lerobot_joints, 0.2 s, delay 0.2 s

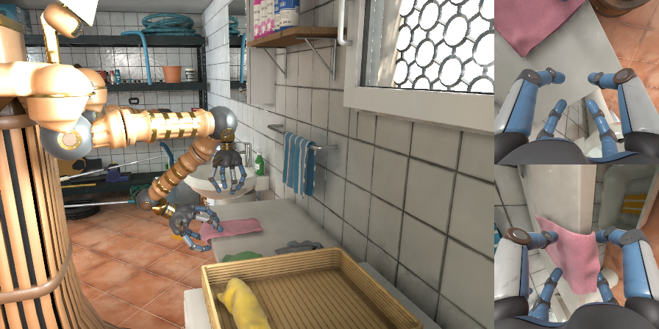R joints -12 94 -143 128 34 -100 27, 503 32 -3, 81 -4 -58, -38 73 -57, 100, tips 0 -60 179, 60 0 179, 0 60 179, -59 0 179. L joints 52 82 -92 113 81 -91 67, 626 221 113, 1 0 -100, -100 -9 -1, 68, tips 0 43 179, 44 0 179, 0 -44 179, -44 0 179. Torso joints 281. Base. Camera 252 -1242 611, 29 92 -25, 95 -30 -1
{"right_j1.pos": -12.1, "right_j2.pos": 94.0, "right_j3.pos": -142.7, "right_j4.pos": 128.3, "right_j5.pos": 33.8, "right_j6.pos": -99.5, "right_j7.pos": 27.1, "right_grip.pos": 51, "right_thumb_x.pos": 0.0, "right_thumb_y.pos": -59.8, "right_thumb_z.pos": 178.7, "right_index_x.pos": 59.5, "right_index_y.pos": -0.2, "right_index_z.pos": 179.2, "right_middle_x.pos": 0.2, "right_middle_y.pos": 59.6, "right_middle_z.pos": 179.0, "right_ring_x.pos": -59.5, "right_ring_y.pos": -0.1, "right_ring_z.pos": 179.3, "left_j1.pos": 51.7, "left_j2.pos": 82.4, "left_j3.pos": -92.2, "left_j4.pos": 113.3, "left_j5.pos": 81.4, "left_j6.pos": -90.8, "left_j7.pos": 66.8, "left_grip.pos": 35, "left_thumb_x.pos": 0.0, "left_thumb_y.pos": 43.3, "left_thumb_z.pos": 179.1, "left_index_x.pos": 43.7, "left_index_y.pos": 0.1, "left_index_z.pos": 179.1, "left_middle_x.pos": 0.2, "left_middle_y.pos": -44.0, "left_middle_z.pos": 179.3, "left_ring_x.pos": -44.0, "left_ring_y.pos": 0.0, "left_ring_z.pos": 179.0, "t1.pos": 280.9, "forward.pos": 0.0, "left.pos": 0.0, "turn_left.pos": 0.0}

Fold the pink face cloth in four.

{"right_j1.pos": -12.2, "right_j2.pos": 94.9, "right_j3.pos": -141.6, "right_j4.pos": 130.3, "right_j5.pos": 35.2, "right_j6.pos": -100.8, "right_j7.pos": 27.4, "right_grip.pos": 51, "right_thumb_x.pos": 0.0, "right_thumb_y.pos": -59.3, "right_thumb_z.pos": 178.6, "right_index_x.pos": 59.5, "right_index_y.pos": -0.2, "right_index_z.pos": 179.1, "right_middle_x.pos": 0.2, "right_middle_y.pos": 59.7, "right_middle_z.pos": 178.9, "right_ring_x.pos": -59.6, "right_ring_y.pos": -0.1, "right_ring_z.pos": 179.2, "left_j1.pos": 51.7, "left_j2.pos": 82.4, "left_j3.pos": -92.2, "left_j4.pos": 113.3, "left_j5.pos": 81.5, "left_j6.pos": -90.8, "left_j7.pos": 66.8, "left_grip.pos": 35, "left_thumb_x.pos": 0.0, "left_thumb_y.pos": 43.3, "left_thumb_z.pos": 179.2, "left_index_x.pos": 43.6, "left_index_y.pos": 0.1, "left_index_z.pos": 179.2, "left_middle_x.pos": 0.3, "left_middle_y.pos": -44.2, "left_middle_z.pos": 179.5, "left_ring_x.pos": -44.6, "left_ring_y.pos": -0.7, "left_ring_z.pos": 179.3, "t1.pos": 280.8, "forward.pos": 0.1, "left.pos": 0.2, "turn_left.pos": 0.0}
